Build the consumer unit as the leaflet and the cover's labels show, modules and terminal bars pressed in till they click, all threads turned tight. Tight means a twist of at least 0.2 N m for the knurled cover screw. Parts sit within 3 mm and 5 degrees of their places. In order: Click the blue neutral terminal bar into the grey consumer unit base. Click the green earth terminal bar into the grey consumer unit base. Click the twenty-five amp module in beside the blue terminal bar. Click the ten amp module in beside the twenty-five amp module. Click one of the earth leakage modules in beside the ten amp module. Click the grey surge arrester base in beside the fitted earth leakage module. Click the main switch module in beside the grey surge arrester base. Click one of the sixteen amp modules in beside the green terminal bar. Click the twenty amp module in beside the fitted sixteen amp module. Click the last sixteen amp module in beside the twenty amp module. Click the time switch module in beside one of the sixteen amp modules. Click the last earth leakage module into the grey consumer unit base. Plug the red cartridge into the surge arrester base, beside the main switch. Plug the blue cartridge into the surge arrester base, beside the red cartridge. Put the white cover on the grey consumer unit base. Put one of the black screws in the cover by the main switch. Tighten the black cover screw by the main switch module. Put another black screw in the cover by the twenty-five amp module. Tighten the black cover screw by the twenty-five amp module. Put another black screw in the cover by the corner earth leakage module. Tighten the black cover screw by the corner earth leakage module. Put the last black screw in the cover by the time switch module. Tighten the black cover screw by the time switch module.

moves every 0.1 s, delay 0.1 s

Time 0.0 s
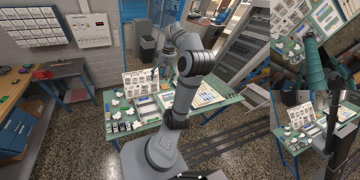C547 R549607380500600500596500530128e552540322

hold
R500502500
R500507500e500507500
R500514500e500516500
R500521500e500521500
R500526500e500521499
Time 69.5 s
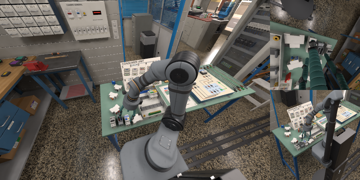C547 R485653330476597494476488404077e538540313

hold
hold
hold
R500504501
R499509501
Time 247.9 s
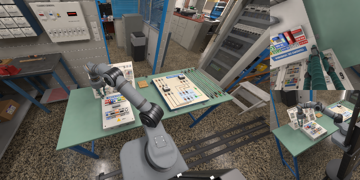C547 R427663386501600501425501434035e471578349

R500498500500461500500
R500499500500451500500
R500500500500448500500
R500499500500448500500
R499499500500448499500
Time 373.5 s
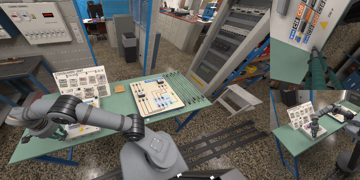C547 R382662299501600501596500473024e437572295

R500501500501554502500
R500501501500554501500
R500501501500554501500
R500501501500554501500
R500501501500551501500
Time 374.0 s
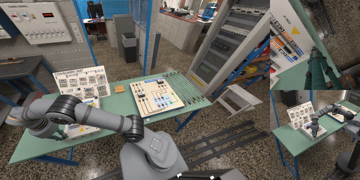C547 R382662299501600501538501408024e437571295

R500501501500548501511
R500501500500533501500
R500501500500514501500
hold
hold
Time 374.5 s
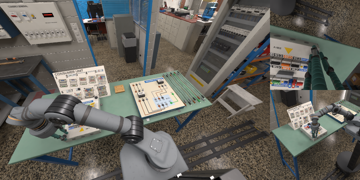C547 R382663299500600501471501404035e437570294

R499500499501483500500
R499500500501461500500
R500500500500447499500
R500500501500444499500
R500500501500443499500
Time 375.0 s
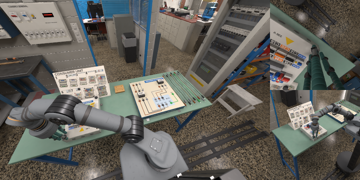C547 R381662299500600502529501404035e437570295

R500500500500443499500
R500500499500443499500
R500500500500444499500
R500500501500444500500
R500500501500443500500
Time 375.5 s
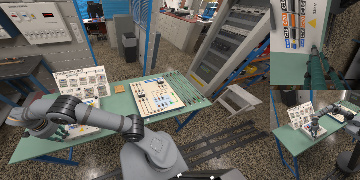C547 R382663299500600502597500477035e438571295

R500500500500443499500
R500500499501443499500
R500500500501444499500
R500499500500444499500
R500500501500443499500
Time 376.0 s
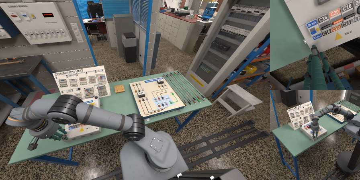C547 R382662299500600502568498573035e438571296

R500500500500444499500
R500500500500444499500
R499500499500444499500
R500500500500444499500
R500500500500444499500
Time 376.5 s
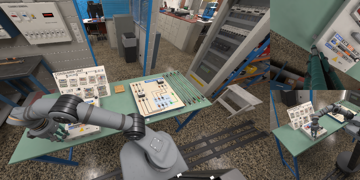C547 R381662299499600501471499596035e438572296

R500500500501443499500
R500501500501443499500
R501501500500444499500
R501500500500444499500
R500500500500444499500
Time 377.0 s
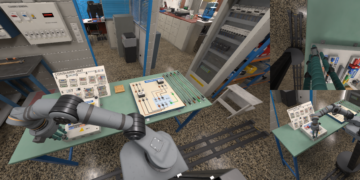C547 R382663299500600501406499533035e438572296

R500500500501444499500
R499500500501444499500
R500500500500444499500
R500500500500460499500
R500500500500482500500
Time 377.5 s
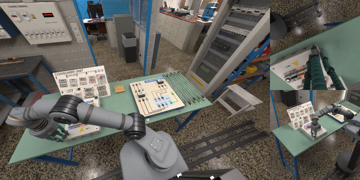C547 R382663299500600501424501435035e438573296

hold
R500500500500500500476
hold
hold
hold
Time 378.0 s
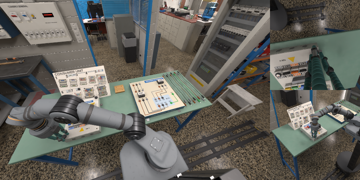C547 R382663299500600501435501424025e438573296

hold
hold
hold
hold
R500500500500524501500
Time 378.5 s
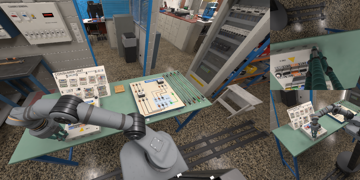C547 R382663299500600501435501424024e438573296

R500500500500547501500
R500500500500556501500
R500500500500556501500
R500499500500556502500
R500499500500557502500
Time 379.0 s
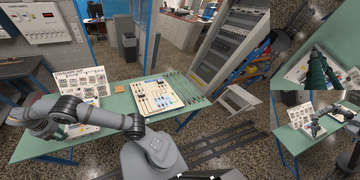C547 R382663299501600501400501499024e438572296

R500499500500557502500
R500499501500556502500
R500499501500557502500
R499499501500557502500
R499499501500556502500
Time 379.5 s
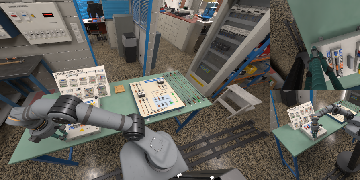C547 R382663299501600501449499586024e438572296

R500499501500557502500e503499502
R500499501501557502500
R500499501501557502500
R500499501501557502500
R500499501501557502500
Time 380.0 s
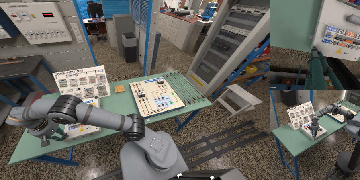C547 R382663299501600501549499587024e438572296

R500499501501556502500
R500499501501556501500
R500499501501556501500
R500499501501557501500
R500499501501557502500
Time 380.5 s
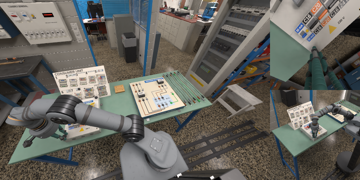C547 R382663299501600501600499502024e437571295

R500499501501557502500
R500499501501557501500
R500499501501557501500
R500499501501556501500
R500499501501556502500
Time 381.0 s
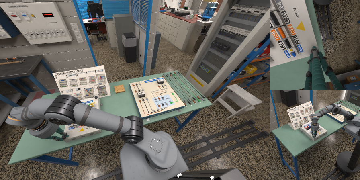C547 R382663299501600501559500420024e437570294

R500499501501556502500
R500499501501553501511
R500499500501533501500
R500499500501513501500
hold
